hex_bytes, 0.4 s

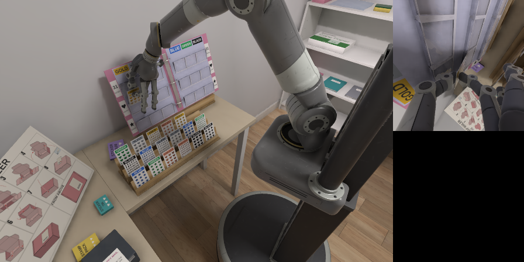R -284 536 831, -53 84 4, 64 43 -64, 0, tips 0 -12 176, 30 106 171, 0 9 178, -30 106 171. Base. Camera 1558, -2 68 73, 100 3 0

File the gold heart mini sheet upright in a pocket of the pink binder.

81080180D87C81D7D4FF7800800800800800800800800800800800800800800800
